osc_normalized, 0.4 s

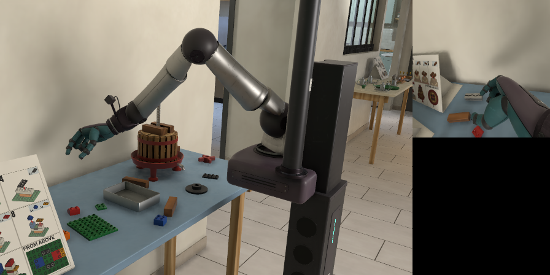R 586 360 186, -1 74 -67, 100 2 0, 29, tips 15 17 124, 15 77 126, 6 44 74, -10 40 66, -21 40 59. Base. Camera -460 1214 620, 52 -81 -27, -83 -56 5

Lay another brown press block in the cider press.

[0.038, 0.418, -0.354, -0.009, 0.002, 0.363, 0.40, 0.000, 0.000, 0.000, 0.000, 0.000, 0.000, 0.000, 0.000, 0.000, 0.000, 0.000, 0.000, 0.000, 0.000, 0.000, 0.000, 0.000, 0.000]
